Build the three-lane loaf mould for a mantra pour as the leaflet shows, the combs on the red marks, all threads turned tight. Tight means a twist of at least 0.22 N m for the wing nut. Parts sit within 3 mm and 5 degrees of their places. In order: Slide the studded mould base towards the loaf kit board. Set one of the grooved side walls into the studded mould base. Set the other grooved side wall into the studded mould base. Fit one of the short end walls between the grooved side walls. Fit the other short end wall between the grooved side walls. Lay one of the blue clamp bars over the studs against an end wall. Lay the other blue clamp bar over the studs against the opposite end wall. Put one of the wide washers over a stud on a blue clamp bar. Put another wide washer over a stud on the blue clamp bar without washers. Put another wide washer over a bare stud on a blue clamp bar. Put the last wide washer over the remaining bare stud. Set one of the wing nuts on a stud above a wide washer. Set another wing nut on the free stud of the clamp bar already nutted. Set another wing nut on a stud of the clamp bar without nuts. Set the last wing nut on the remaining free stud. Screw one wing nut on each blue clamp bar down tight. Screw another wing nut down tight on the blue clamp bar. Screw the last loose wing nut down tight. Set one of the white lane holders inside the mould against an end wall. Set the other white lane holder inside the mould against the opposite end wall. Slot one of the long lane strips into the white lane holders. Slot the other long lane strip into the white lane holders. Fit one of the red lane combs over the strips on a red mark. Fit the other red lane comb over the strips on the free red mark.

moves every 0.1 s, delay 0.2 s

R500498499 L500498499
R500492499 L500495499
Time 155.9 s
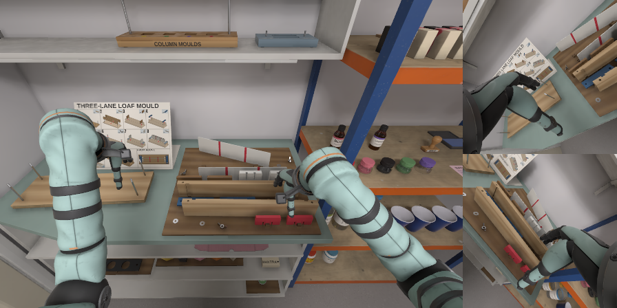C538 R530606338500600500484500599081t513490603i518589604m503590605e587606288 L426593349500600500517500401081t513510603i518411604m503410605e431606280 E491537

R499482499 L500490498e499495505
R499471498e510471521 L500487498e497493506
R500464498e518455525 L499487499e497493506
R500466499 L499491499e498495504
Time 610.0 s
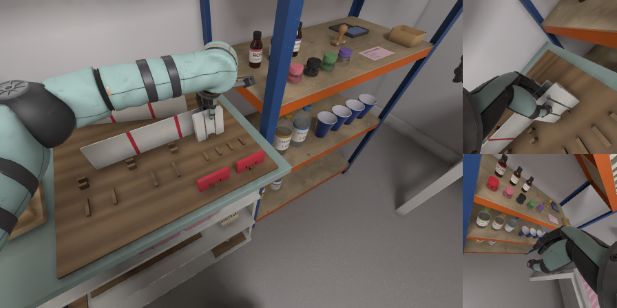C550 R596547329500600500517500599021t513522605i520556605m506556605e624520241 L479592367500600500551501414017t513475605i518445605m504445605e428545304 E500540

Lt500499500i500503500m499500500
L499499499t500494498i500502499m500501499
Lt500490496i500505498m500503498
Lt501486495i500507497m500504498
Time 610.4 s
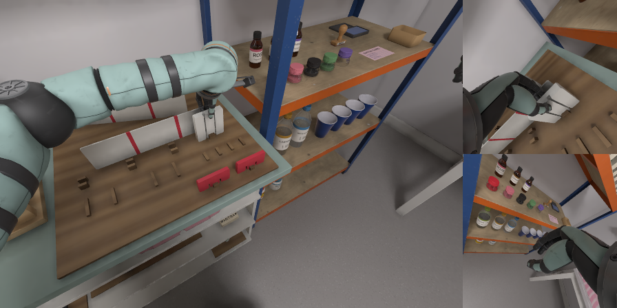C550 R596547329500600500517500599021t513522605i520556605m506556605e624520241 L479592367500600500551501414013t513473605i518447606m503447605e428545304 E500540

L499497499
L499492499t501488496m500504499
L499485499
L499480498
L499476498
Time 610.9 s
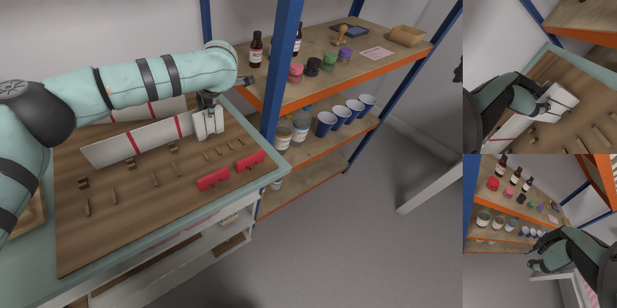C550 R596547329500600500517500599021t513522605i520556605m506556605e624520241 L479590367500600500551500414012t513471604i518448605m503447605e428544304 E500540

L499469499
L499464499
L499462498
L499464498
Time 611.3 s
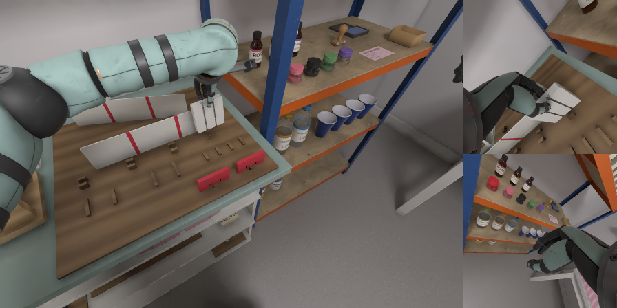C550 R596547329500600500517500599021t513522605i520556605m506556605e624520241 L479579367500600500551500414012t513471604i518448605m503447605e429537304 E500540

L498472499
L499481499
L499489499
hold
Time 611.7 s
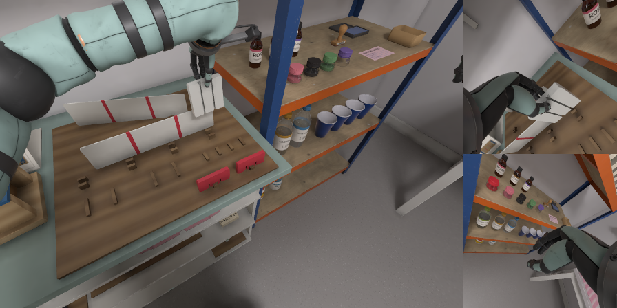C550 R596547329500600500517500599021t513522605i520556605m506556605e624520241 L479566367500600500551500414012t513471604i518448605m503447605e430531303 E500540

hold
Lm500505498
hold
L499498498
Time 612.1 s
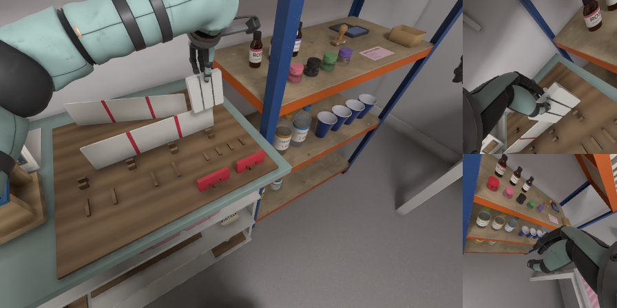C550 R596547329500600500517500599021t513522605i520556605m506556605e624520241 L479564367500600500551500414012t513471604i518448605m503447605e430530303 E500540

hold
L498498497
hold
hold
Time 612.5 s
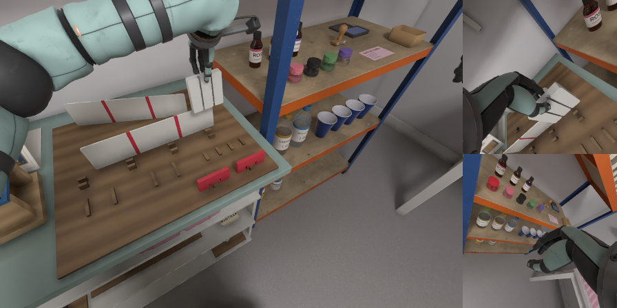C550 R596547329500600500517500599021t513522605i520556605m506556605e624520241 L479564367500600500551501414011t513471604i518448605m503447605e430530303 E500540

hold
B498499503
B494498513
B488497527
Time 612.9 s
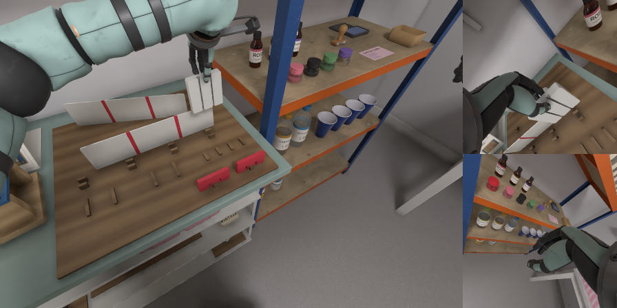C550 R596547329500600500517500599021t513522605i520556605m506556605e624520241 L479565367500600500551500414011t513471604i518448605m503447605e430530302 E500540

B481495541
B475492553
B472491562
B469490568
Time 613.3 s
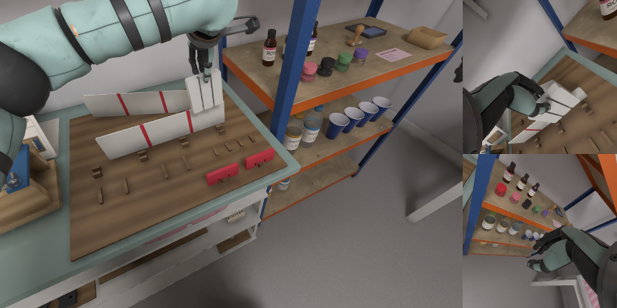C550 R596547329500600500517500599021t513522605i520556605m506556605e624520241 L479565366500600500551500414011t513471604i518448605m503447605e428530298 E500540

L500499500 B468489570
B468489571
B469490568
B472491561
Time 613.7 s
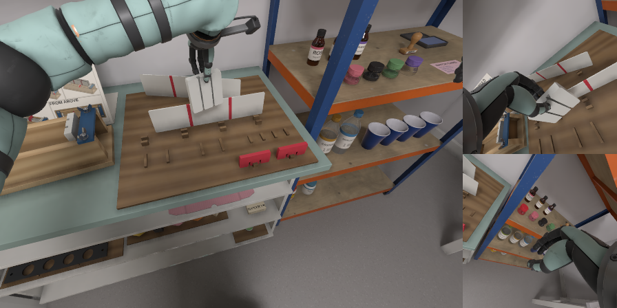C550 R596546329500600500517500599021t513522605i520556605m506556605e624520241 L479564367500600501551501414011t513471604i518448605m503447605e430530303 E500540

B476492552
B481494541
B487496528
B494498514
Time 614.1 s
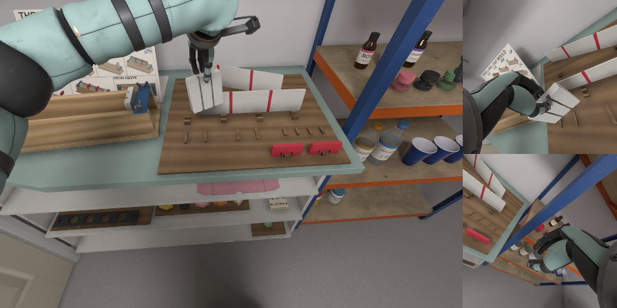C550 R596546330500600500517500599021t513522605i520556605m506556605e624520242 L479564367500600501551501414011t513471604i518448605m503447605e429531302 E500540

B503501503
B516505499
B529508499
B540511500
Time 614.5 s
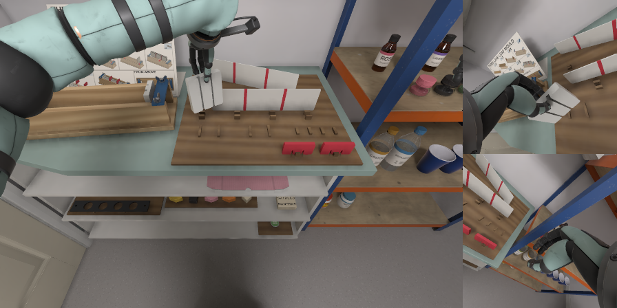C549 R595547330500600500517500599021t513522605i520556605m506556605e623520244 L479564367500600501551501414011t513471604i518448605m503447605e429531306 E500540

B549513501
B554514501
B554515500
B551514500
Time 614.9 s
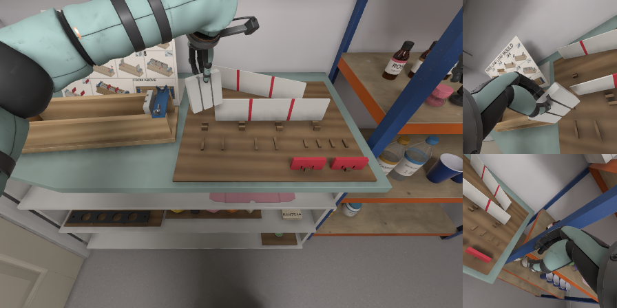C549 R595547330500600500517500599021t513522605i520556605m506556605e624520243 L479565367500600501551501414011t513471604i518448605m503447605e430531304 E500540

B544512501
Lt501489497i499508498m501506498 B534509501
B522506500
hold
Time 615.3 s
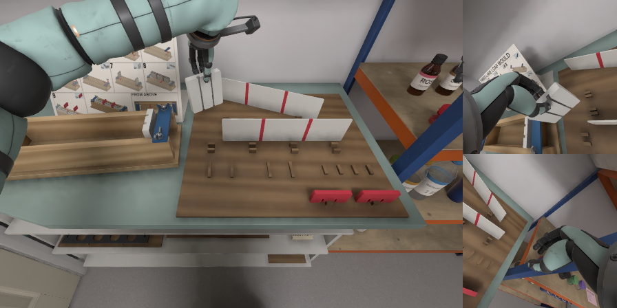C550 R596547329500600500517500599021t513522605i520556605m506556605e624520239 L479565366500600500551500414011t513471604i518448605m503447605e430530301 E500540

hold
hold
hold
hold
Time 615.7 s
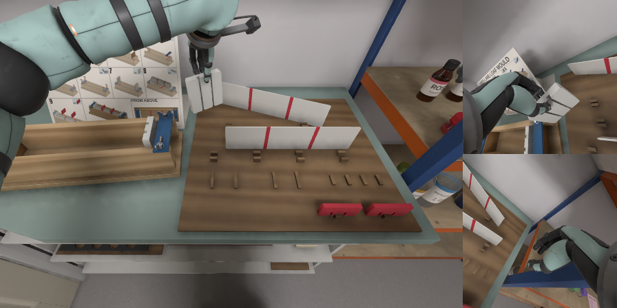C550 R596546328500600500517500599021t513522605i520556605m506556605e624520239 L479564366500600500551500414011t513472605i517448605m504448605e430530301 E500540

hold
hold
hold
hold
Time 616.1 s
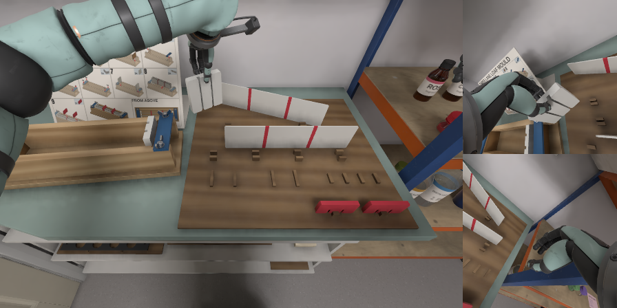C550 R596547329500600500517500599021t513522605i520556605m506556605e624520240 L479565367500600500551500414011t513472605i517448605m504448605e430530302 E500540

hold
L495488498500499500500
L488479497500497500500
L470481493501493501500
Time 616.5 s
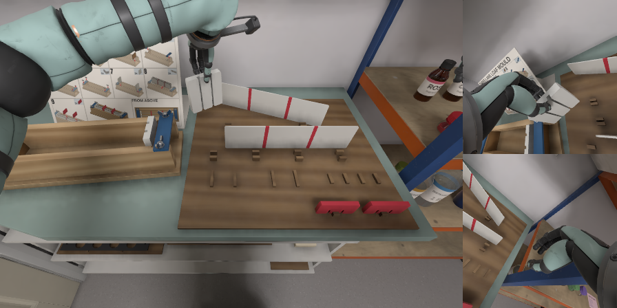C550 R596547329500600500517500599021t513522605i520556605m506556605e624520241 L479564367500600500551501414011t513472605i517448605m504448605e429529303 E500540

L452489488501488501500
L441494485501485501500
L435497484500483501500
L434498484500482501500
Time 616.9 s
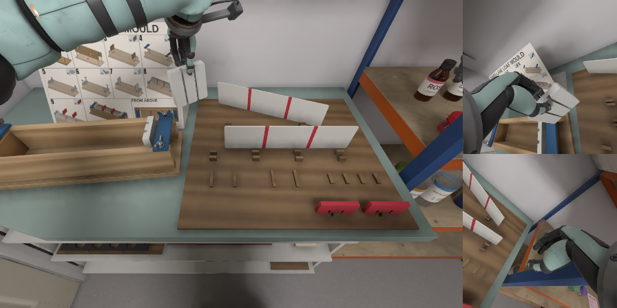C550 R595547329500600500517500599021t513522605i520556605m506556605e624520241 L467558364499600501560502420011t513472605i517448605m504448605e421525300 E500540

L435498485500483502500
L435498485500483502500
L435498484500482502500e468499479
L435499484500482502500e471501479
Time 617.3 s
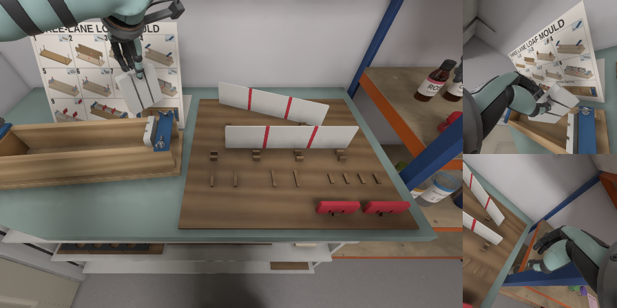C550 R596547329500600500517500599021t513522605i520556605m506556605e624520241 L436558357496600502580504440011t513472605i517448605m504448605e399520289 E500540

L435499484500483502500e474501479
L435499484500483502500e476501478
L435498485500483502500e479503480
L435498485500483502500
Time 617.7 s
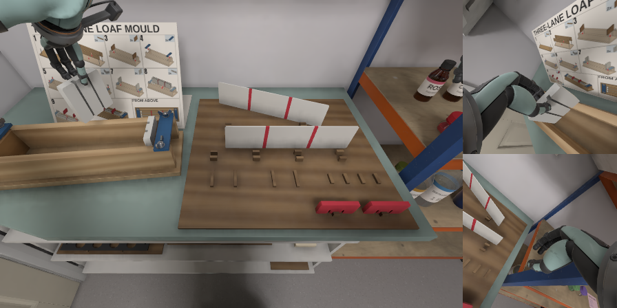C550 R596547329500600500517500599021t513522605i520556605m506556605e624520241 L411558351494600502591506460011t513472605i517448605m504448605e389520281 E500540

L436498484500483502500
L436498484500483503500
L437500485500483503500
L447509487500485502500
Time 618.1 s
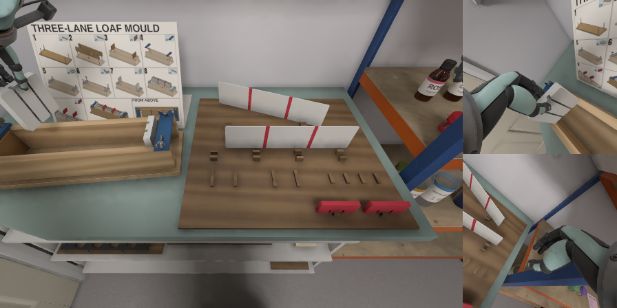C550 R596546329500600500517500599021t513522605i520556605m506556605e624520241 L379558344491600499599508488011t513472605i517448605m504448605e379522270 E500540

L459518490500489501500
L477520494500494501500
L492518497
L499510498500500501500
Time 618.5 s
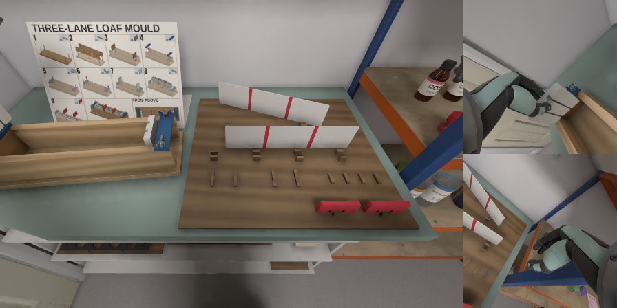C550 R596546329500600500517500599021t513522605i520556605m506556605e625520241 L358563339490599497599510508011t513472605i517448605m504448605e376526267 E500540

hold
hold
hold
hold
